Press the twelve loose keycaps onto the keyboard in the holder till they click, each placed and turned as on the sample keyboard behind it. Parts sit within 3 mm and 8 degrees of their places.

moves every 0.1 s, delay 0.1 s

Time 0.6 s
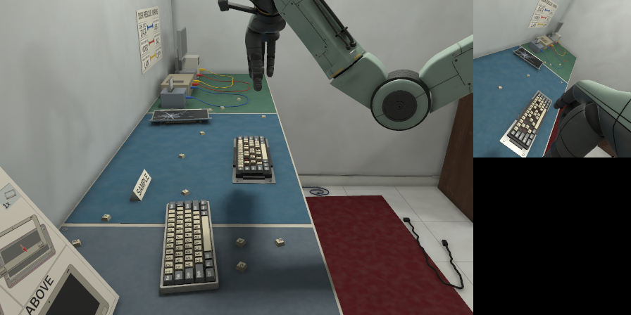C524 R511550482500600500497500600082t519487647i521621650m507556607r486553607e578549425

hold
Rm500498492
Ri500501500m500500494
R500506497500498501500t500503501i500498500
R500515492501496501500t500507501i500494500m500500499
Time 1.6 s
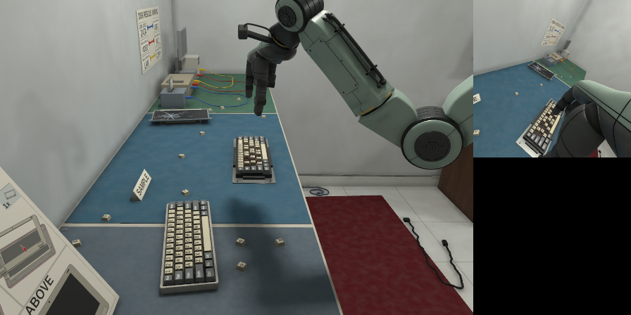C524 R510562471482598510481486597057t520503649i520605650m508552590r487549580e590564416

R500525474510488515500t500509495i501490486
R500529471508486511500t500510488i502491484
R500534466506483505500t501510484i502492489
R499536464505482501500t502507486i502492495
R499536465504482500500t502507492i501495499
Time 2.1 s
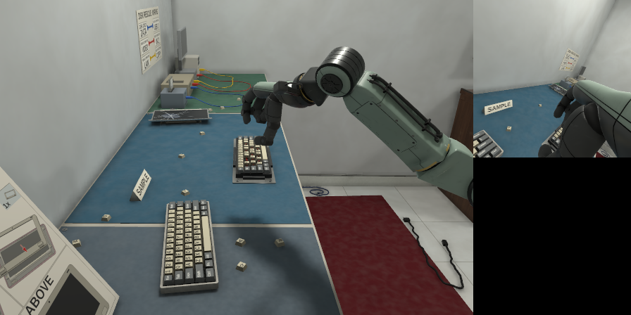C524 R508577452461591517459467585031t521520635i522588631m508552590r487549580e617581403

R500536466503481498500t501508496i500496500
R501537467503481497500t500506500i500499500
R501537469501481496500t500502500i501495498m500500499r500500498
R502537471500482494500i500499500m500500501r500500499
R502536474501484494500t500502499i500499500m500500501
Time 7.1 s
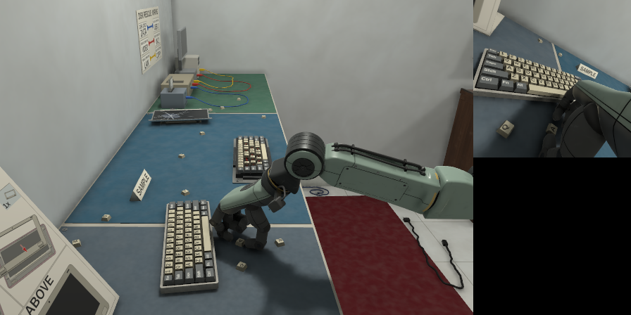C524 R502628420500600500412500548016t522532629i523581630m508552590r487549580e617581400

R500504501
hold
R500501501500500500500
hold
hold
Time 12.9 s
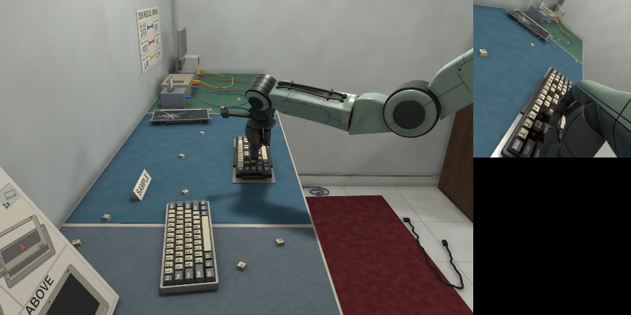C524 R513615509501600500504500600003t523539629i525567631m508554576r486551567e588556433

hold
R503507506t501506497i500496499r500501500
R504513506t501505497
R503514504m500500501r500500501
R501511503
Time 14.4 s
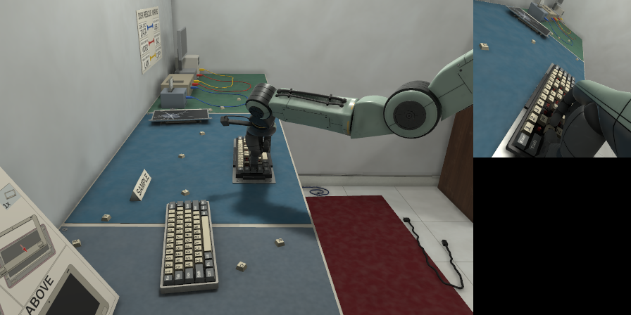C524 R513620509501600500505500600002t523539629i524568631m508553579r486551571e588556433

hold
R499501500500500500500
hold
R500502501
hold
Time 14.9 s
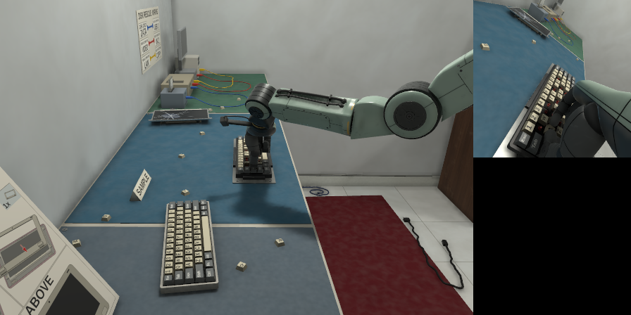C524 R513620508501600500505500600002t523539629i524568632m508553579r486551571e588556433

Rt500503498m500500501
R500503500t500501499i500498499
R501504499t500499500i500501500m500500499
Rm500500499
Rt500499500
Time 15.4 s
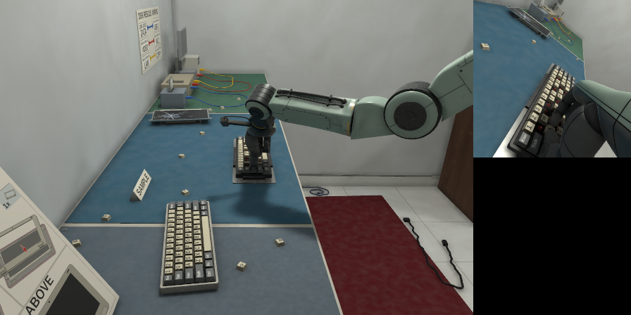C524 R513621508500600501505499600003t523539629i524568631m508553579r486551571e588556432

Rt500498500i499502501
Rt500497500i499503501
Rt500498500i499504501
Rt500501500i499505501
R500503500
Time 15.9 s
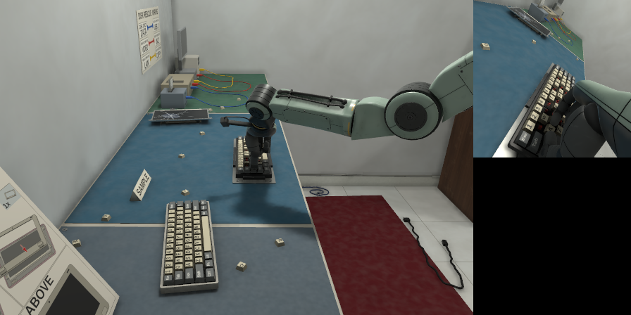C524 R513621508500600501505499600006t523536629i524570631m508553579r486551571e589556432

Rt500502500
R500501500i499503502
R500498500
hold
Ri500501499m500500503r500499502
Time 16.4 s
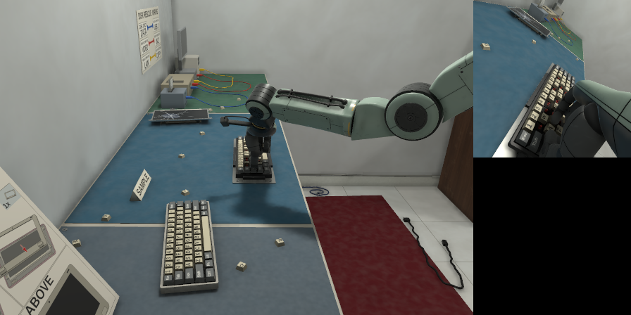C524 R513620508500600500505500600006t523538629i523574632m508553579r486551571e589557432

Rt499501500i500500499m500499506r500498505
Ri500499499m500500507r500499506
Rm500500506r501499505
Ri500499499m500500503r501500504
Rm500500502
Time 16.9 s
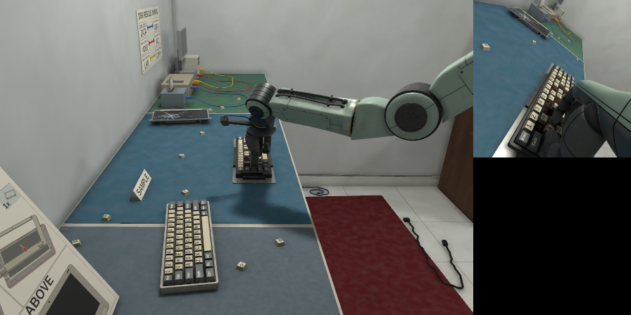C524 R513620508501600500505500600005t522539629i524573631m508553587r487549578e589557432

R500501500m500500502
hold
hold
R500501499i500499500m500500501
R501500499t500504500i501496500
R502500499t500505500i501495500
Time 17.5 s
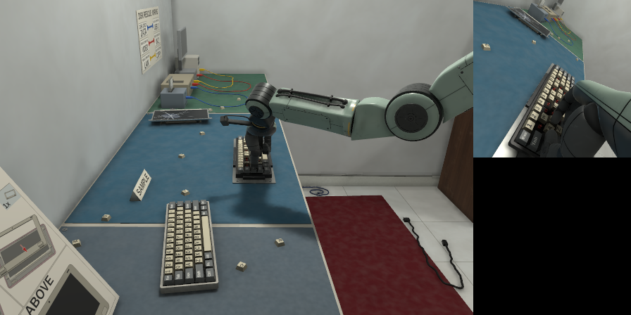C524 R513620507501600500505500600003t522540629i524572631m508552590r487549579e589557432

R502501499i501495500
Rt500504500i500495500
Rt500503500i500495500
R500502500t500504500i500496500
R500503500t500504500
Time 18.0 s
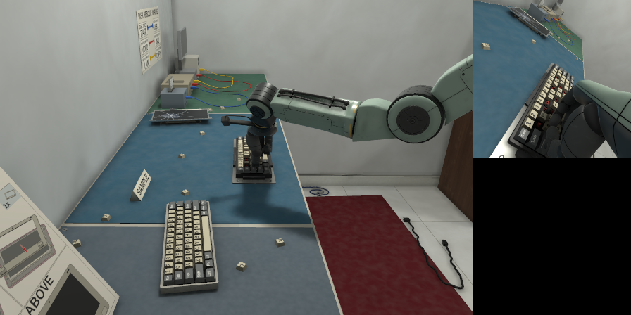C524 R514620506501600500505500600000t522546629i525564631m508552590r487549579e590558431

R500505500t500500499
R500507501500499500500t500502498i501496498m500500498r500500499
R500507501499497500500m500500496r500500497
R500507500499496500500r500500496
R500508500t501504499i501496499m500500496
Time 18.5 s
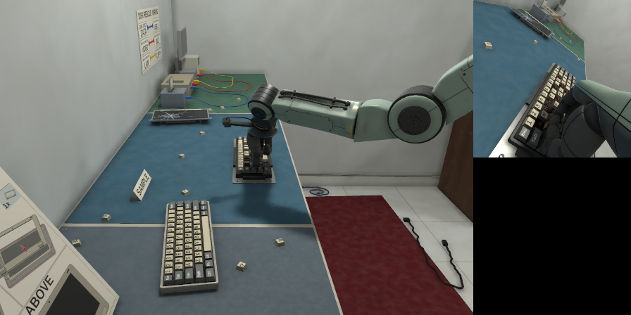C524 R514621507500600500502500600000t522547628i526562630m508553587r487549577e590558431

R500509499t501505498i501495498m500500496r500500497
R500512499m500500496r500500497
R500515499499499499500m500500496r500500497
R500515499i500496499m500500496r500501497
Rm500500496r500501497
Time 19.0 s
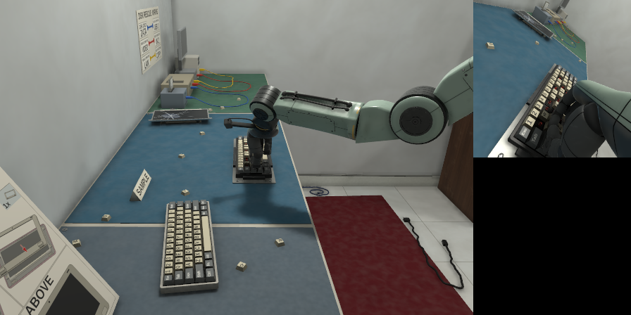C524 R513621507500600501500499600000t522548627i526561629m508553580r487549572e590558431

Rr499501497
Rm500501498r499501497
R501513498
R501503498t501500500i500501501m500500502r500500502
R500492497t501493502i499510502m500497505r500499506
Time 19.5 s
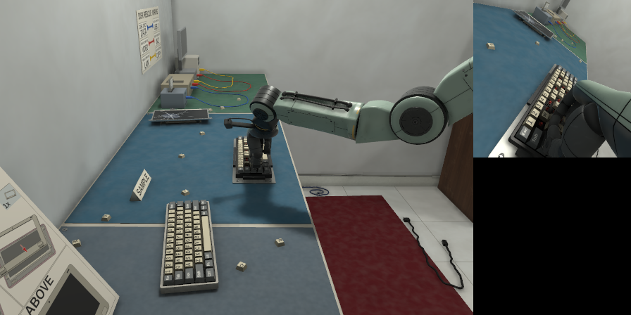C524 R513621507500600501500499600000t522548627i526562629m508554577r486551568e591559431

R500479492500499500500t500488501i498515501m500497509r500499506
R501470486502498502500t500489501m500500510r500499507
R503476478504498505500t500494500r500499506
R503484473506497508500
R503489472507497509500
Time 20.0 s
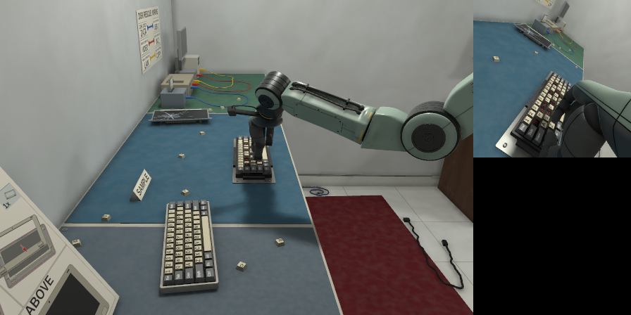C524 R514609498492600506497494600010t522536629i524577630m508552589r486549579e598568423

R503490470508497511500
R505491465510496514500
R507493460511495516500
R507494455509494514500
R507495449505493509500
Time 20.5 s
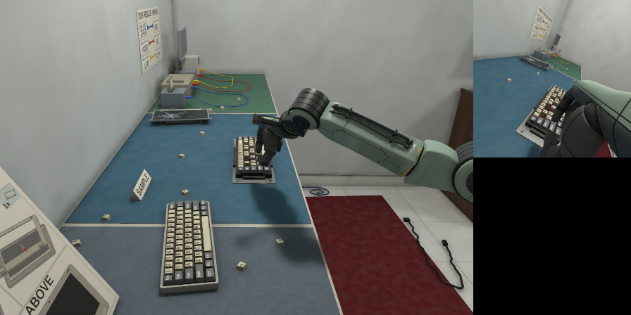C524 R516603478467592521492475596010t522535629i523577630m508552589r486549579e619581406

R508497446501493505500
R509499445499492502500
R511501446498492499500
R513503448497492498500
R514505449496492497500
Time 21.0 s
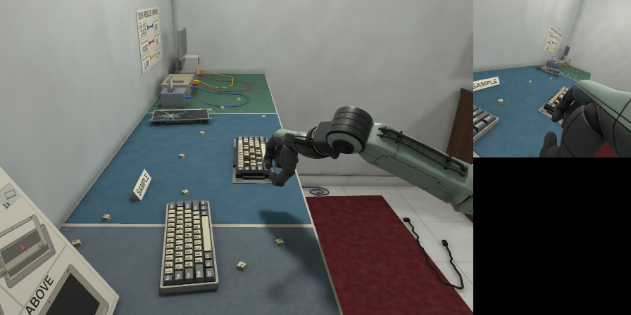C524 R520601449462591518481474595010t522535629i523577630m508552589r486549579e632585398

R515508451495492496500
R515511456495492495500
R515515462496493496500
R513517474497495497500
R509516489498497499500
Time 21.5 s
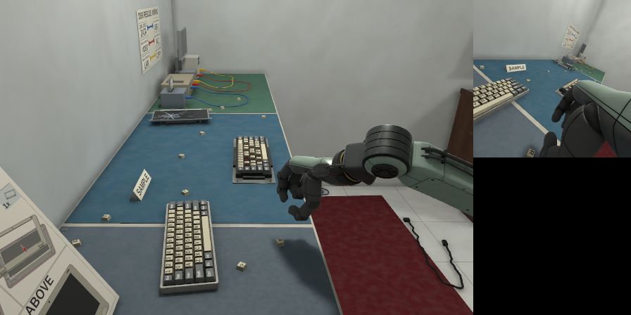C524 R528607421467594508467480592010t522535629i523577630m508552589r486549579e644587394

R505512499
hold
R500503500500499499500
R500502499
hold
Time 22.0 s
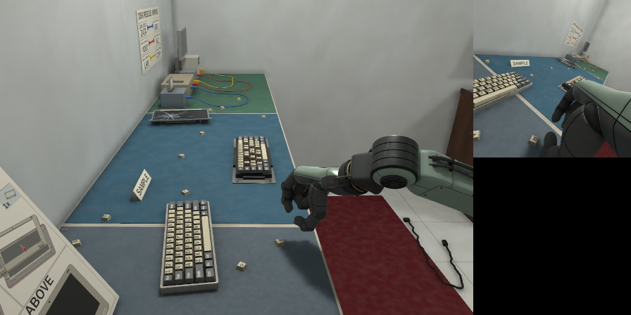C524 R530611419467594507465481592010t522535629i523577630m508552589r486549579e648587394

hold
R494508503498500494500
R489515505497500488500
R486516506497500485500
R488516507496500483500
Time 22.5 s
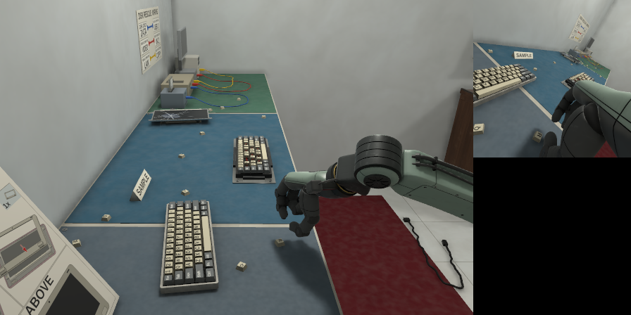C524 R526616419482598504462489592010t522535629i523577630m508552589r486549579e637586394

R492517506496500484500
R495519503497500487500
R497518501498500493500
R499515501
R501511502
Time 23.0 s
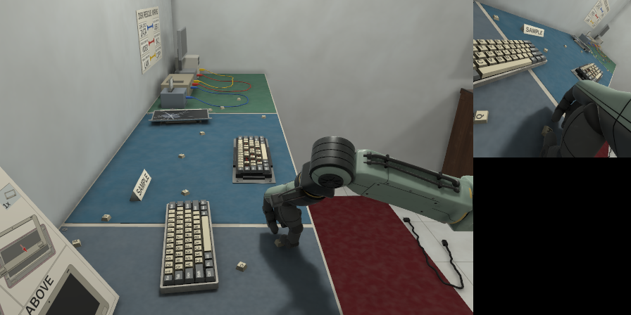C524 R524625420501600500461500592010t522535629i523577630m508552589r486549579e626584395

R501507502500500500500
R501504502
hold
hold
hold
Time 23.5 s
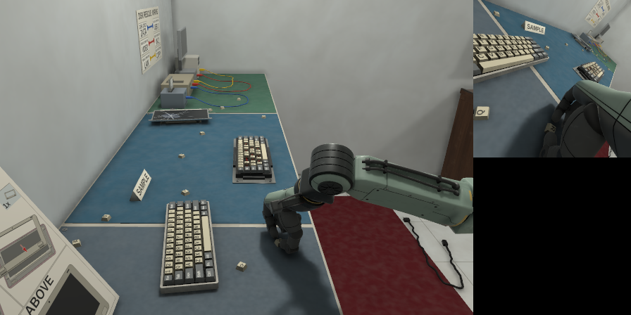C524 R524627420501600500462500592010t522535629i523577630m508552589r486549579e626584395

hold
hold
R501501503
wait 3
Rt500504500i500497500
Rt500505500i501495500
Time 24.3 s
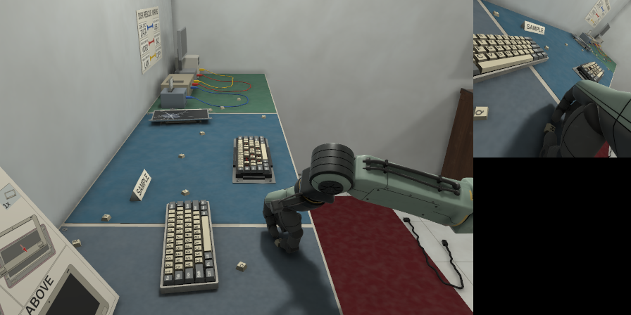C524 R524627420501600500462500592010t522536629i523577630m508552589r486549579e626584395

hold
Ri501495500
Ri500495500
Rt500501500i500495500
Rt500498500i499500500
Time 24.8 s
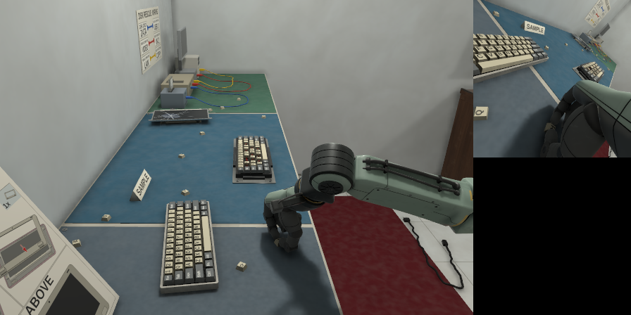C524 R524627420501600500462500592002t522540629i525570631m508552589r486549579e626584395

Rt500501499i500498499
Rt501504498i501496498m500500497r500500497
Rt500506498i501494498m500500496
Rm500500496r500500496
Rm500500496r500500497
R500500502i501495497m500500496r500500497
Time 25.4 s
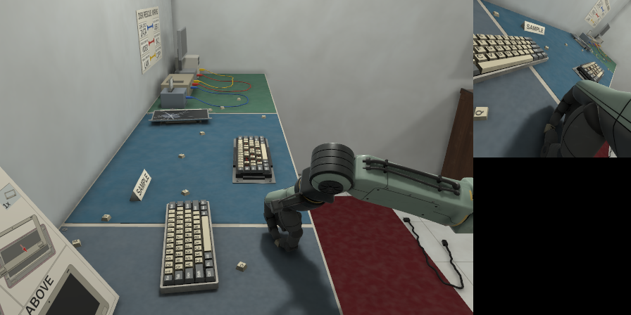C524 R524626420501600500462500592002t522540629i524568631m508552585r486549576e626584395

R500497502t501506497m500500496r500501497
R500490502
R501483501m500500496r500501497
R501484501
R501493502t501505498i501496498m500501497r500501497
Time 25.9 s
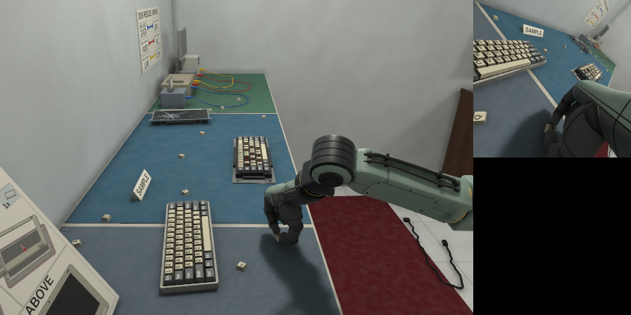C524 R524621420500600500462500592000t523543627i525565629m508552578r486550571e625584395

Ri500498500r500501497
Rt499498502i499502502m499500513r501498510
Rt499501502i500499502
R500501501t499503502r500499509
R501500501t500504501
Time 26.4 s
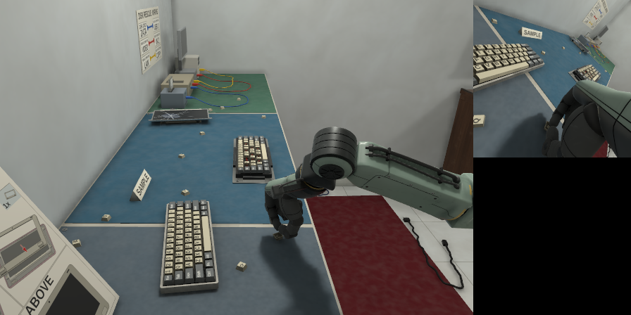C524 R524620420501600500462500592000t522545628i525564630m508552589r487548578e625584395

R502499501500500501500t500499500i499504500
R504492501501500503500t500495500i499508500
R507485500502500507500t500491500i498510500
R511484499504500516500t500490500i498510500
R515487498506500523500
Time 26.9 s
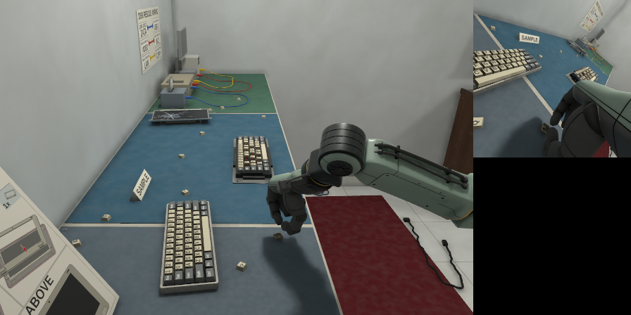C524 R526616420495600502462496592001t522542629i524571631m507553590r487549580e629585395

R514491498505500520500i500503500
R510496499502500513500i500501500
R504500500501500506500
hold
hold
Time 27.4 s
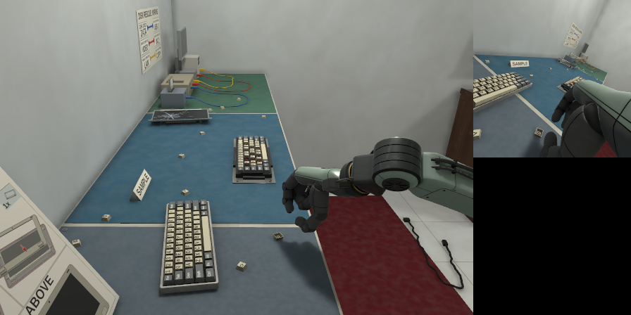C524 R530610418467594509465479591010t522535629i524577631m507553590r487549580e648587394

hold
R498500505497499501500t500498500i499502500
R495500509494499503500
R492505513488498507500t500498500i500502500
R490512515484497510500
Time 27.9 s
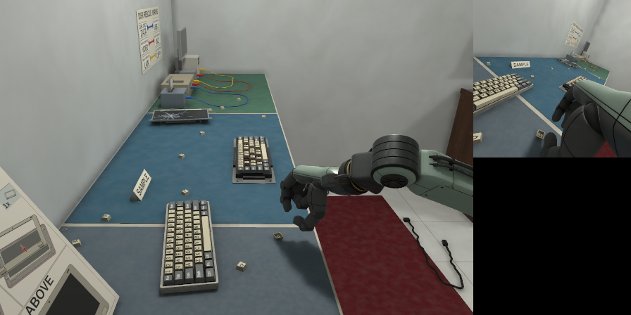C524 R529610420465593505465482592013t522534629i523579631m507553590r487549580e648587394

R492516515484496510500
R494518513487497509500
R496516508492499506500
R498513504
R500509502
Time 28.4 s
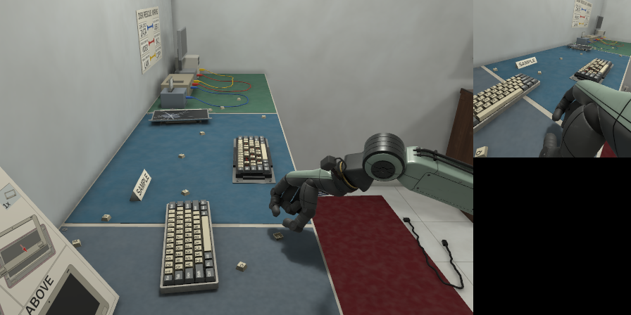C524 R524617424451585480462500592014t522533629i523580631m507553590r487549580e651587394

hold
R501502502
hold
hold
hold
R500510502
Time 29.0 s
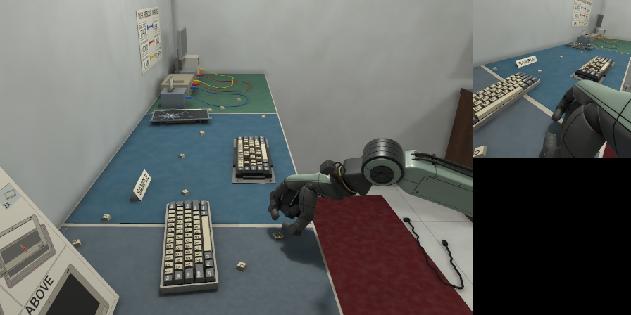C524 R523619425451585480462500592014t522533629i523580631m507553590r487549580e651587394

R499518502
R499519502
R500515502
R501511502
R501508502
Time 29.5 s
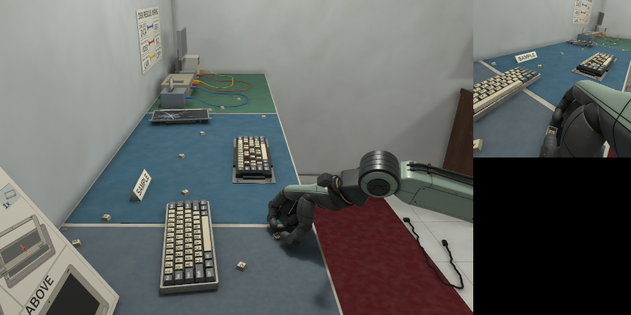C524 R523626425451585480462500592014t522533629i523580631m507553590r487549580e651587394

R501505502
R501503502
hold
hold
R500502502
hold
R500503502
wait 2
Rt500503501i500496500
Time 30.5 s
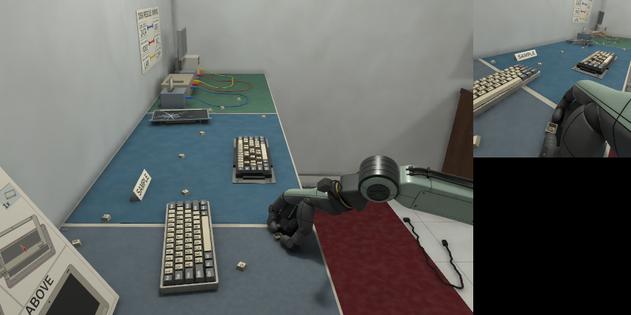C524 R523628425450585480462500592014t522533628i523580631m507553590r487549580e651587394

Rt500505500i500495500
Ri501495500
Ri501495500
Ri500495500
Rt499502501i500495500
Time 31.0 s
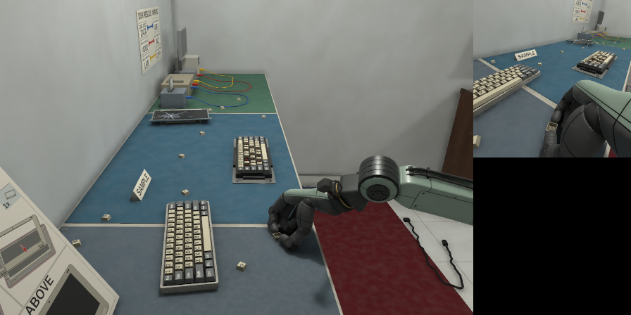C524 R523628424451585480462500592006t523537628i524573631m507553590r487549580e651587394

Rt499498500i500499499
Rt500500499i501498498m500500498r500500498
R500502502m501499496r500500496
R500499502t499501500
R500496502501500496500i500498500m500500496r500500497
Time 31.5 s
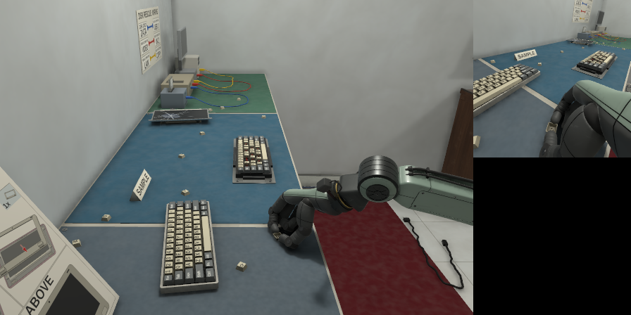C524 R523628425451585480462500592005t523537628i525571630m508552587r486549577e651587394

R500496502503500490500t500502499r500501497
R499498501505500487500m500501497
R498498501506500485500t501503499i500498500
R498498501506499485500
R499499502505499485500
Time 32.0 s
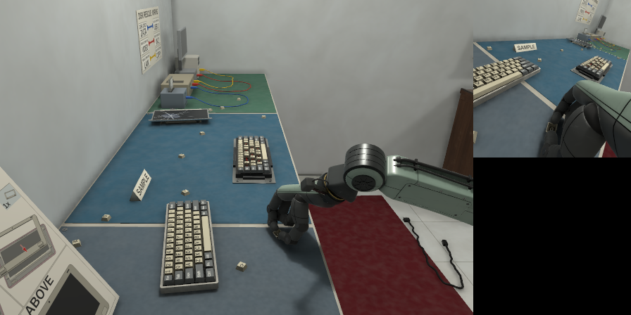C524 R523626425469594488462499593005t522538628i524571631m508553583r486550573e643587396

R499499502505500484500
R498499501506500485500
R498500500506500485500
R499500500505500485500
R499499501505500485500
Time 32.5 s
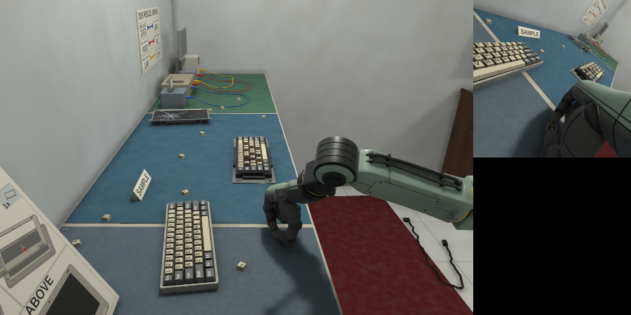C524 R524625425500600500462500593005t523538628i524571631m508553583r486550573e626584396

R498500501506500485500
R498501501506500485500
R498501501505499485500
R498501500505499485500
R498502500506500485500
